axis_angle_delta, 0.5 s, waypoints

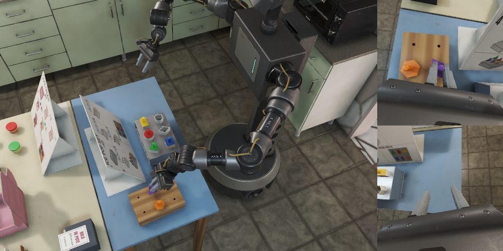R 580 -292 185, 56 17 -81, 28 -96 0, 52. L 721 361 104, 57 -4 -82, -8 -100 0, 13. Camera 819 1014 1501, -21 -53 -82, -94 35 2

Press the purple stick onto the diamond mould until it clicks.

right position: 0.0 0.0 0.0
left position: -1.4 -2.8 10.9; rotation: 0.00 0.02 -1.00 6.4; gripper: 0.6
